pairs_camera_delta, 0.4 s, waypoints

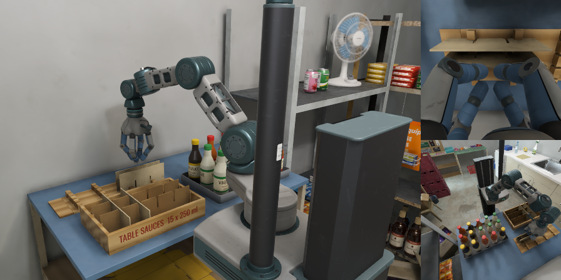R -279 62 1324, -1 95 32, -100 -4 8, 18, tips 0 -18 157, 19 0 157, 0 19 158, -18 0 158. Base. Camera 613, 1 -95 -32

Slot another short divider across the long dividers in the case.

position x=+1 y=+34 z=+9 rotation rx=+0.0 ry=+0.0 rz=+0.1 grip=+1 thumb thumb_x=+0 thumb_y=-1 thumb_z=+0 index index_x=+0 index_y=+0 index_z=+0 middle middle_x=+0 middle_y=+1 middle_z=+0 ring ring_x=-1 ring_y=+0 ring_z=+0 | base forward=+0 left=+0 turn_left=+0.0
